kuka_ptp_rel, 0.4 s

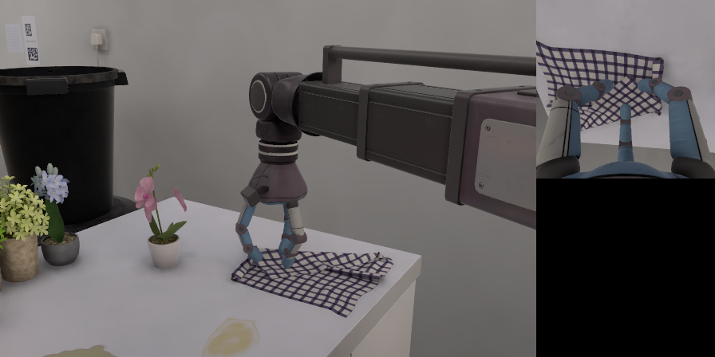R joints -18 113 113 2 -91 -5, 675 210 1021, -3 2 -100, 92 39 -2, 41, tips 0 -29 146, 25 14 146, -25 14 146. Torso joints 787. Camera -77 369 1367, 94 -18 -28, -19 -98 0

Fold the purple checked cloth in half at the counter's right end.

PTP_REL {A1 0.03, A2 0.1, A3 0.1, A4 0.09, A5 -0.07, A6 -0.03}
GRIP(41.5)
SET_torso({t1 -5.4})
